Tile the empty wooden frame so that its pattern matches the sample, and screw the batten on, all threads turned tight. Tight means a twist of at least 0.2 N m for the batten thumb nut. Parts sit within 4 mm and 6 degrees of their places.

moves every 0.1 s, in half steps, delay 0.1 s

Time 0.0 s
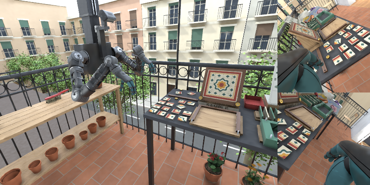C522 R479585469500600500583500444096t515488623i521606624m504606625r487607622e391595487 L518578573499600499417500555096t515512623i521394624m504394625r487393622e499593652

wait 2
Li501500500r500511501
Li502500500m501500500r500542494
Li502500500m502500500r502563467
Lr503548448
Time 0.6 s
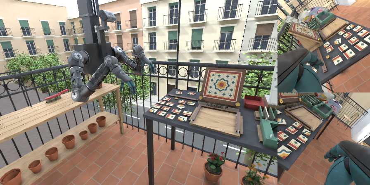C522 R479585469500600500583500444096t515488623i521606624m504606625r487607622e391595487 L518578573499600499417500555096t515512623i523395624m505394625r488440612e499593652

Lr502520458
Lr501502479
Lr500500492
hold
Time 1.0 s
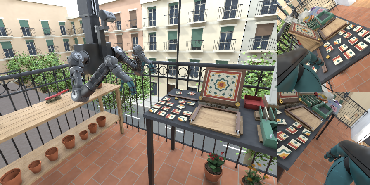C522 R479585469500600500583500444096t515488623i521606624m504606625r487607622e391595487 L518578573500600499417500555096t515512623i523394624m506394625r490460568e499593652

Le510486515
Le528462536
Le539442550
Le538434552
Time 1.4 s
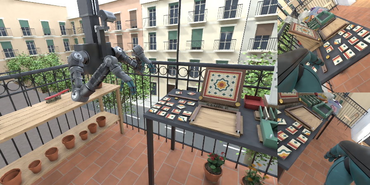C522 R479585469500600500583500444096t515488623i521606624m504606625r487607622e391595487 L517578572499600499417500555096t515512623i523394624m506394625r490460566e504587657

R503500504 L503500504
hold
hold
hold
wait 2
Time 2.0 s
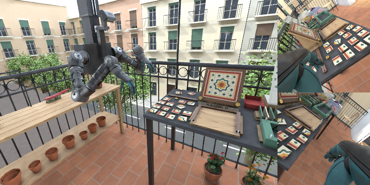C522 R479585469500600500583500444096t515488623i521606624m504606625r487607622e391595487 L518578572499600499417500555096t515512623i523394624m506394625r490460566e504587657

R501496503 L501494503
R501488503e500486500 L501486503e502486501
R502474501e500472500 L500472500e499470502
R501460498e497458501 L500460500e499458502
R501452503e501454498 L502450501e501454498
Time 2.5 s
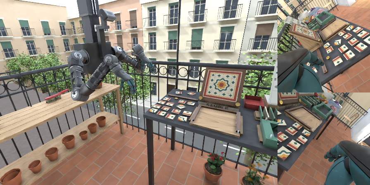C522 R479581469500600500583500444096t515488623i521606624m504606625r487607622e391590487 L518573572499600499417500555096t515512623i523394624m506394625r490460566e504582657

R499446502e504452497 L502446501e505452496
R500450500e504454497 L500450500e502454496
R501452498e503454499 L500452500e501454498
R506454506e500454500 L508450507e501452503
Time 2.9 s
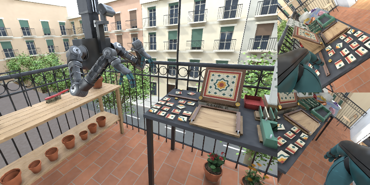C522 R478570468500600499583500444096t515488623i521606624m504606625r487607622e391581486 L516564571499600499417500555096t515512623i523394624m506394625r490460566e504573656

R509514512e500510500 L512508511501500498500e500510500
L509504512
hold
hold
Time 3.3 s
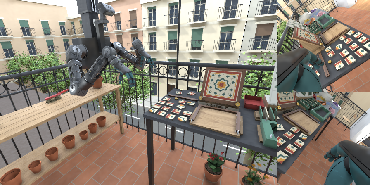C522 R479571469500600500583500444096t515488623i521606624m504606625r487607622e391582486 L517564571499600499417500556096t515512623i523394624m506394625r490460566e504575656

hold
L504498505e496506495
Le492512489
Le488518484
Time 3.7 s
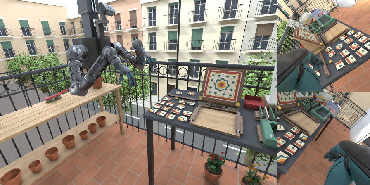C522 R480571470500600500583500444096t515488623i521606624m504606625r487607622e391582486 L518564572500600499417500555096t515512623i523394624m506394625r490460566e503576655

hold
hold
hold
hold
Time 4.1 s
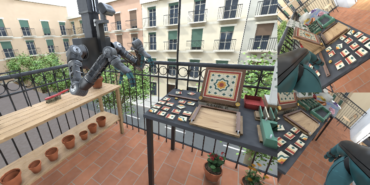C522 R479571469500600500583500444096t515488623i521606624m504606625r487607622e391582486 L517564572499600499417500556096t515512623i523394624m506394625r490460566e502577653

L500500500
B501500498
L500500500 B503500493
B507500483
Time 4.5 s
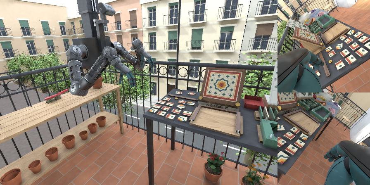C522 R478571468500600500582500443096t515488623i521606624m504606625r487607622e391582486 L517564570499600499418500557096t515512623i523394624m506394625r490460566e503577652

B512500473
B517500463
B522501455
B526502446
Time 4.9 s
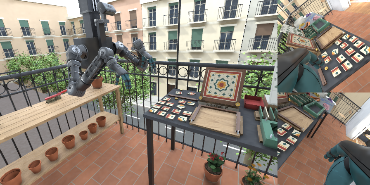C522 R471571458500600500577500436096t515488623i521606624m504606625r487607622e385582484 L519564556499600499423500564096t515512623i523394624m506394625r490460566e513577638

B529503439
B532505432
B535507427
B538509422
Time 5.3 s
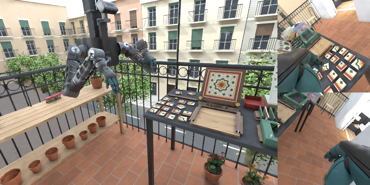C522 R455571440500600500563500422096t515488623i521606624m504606625r487607622e376582482 L521564527499600499437500577096t515512623i523394624m506394625r490460566e531577609

B540512418
B540515416
R502500501 B540518414
B539520414
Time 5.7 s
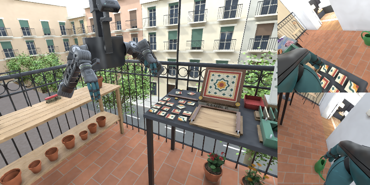C522 R431571424500600500540500408096t515488623i521606624m504606625r487607622e367582485 L518564490499600500460500592096t515512623i523394624m506394625r490460566e547577571

B537522415
B534524418
B531525421
B528524425
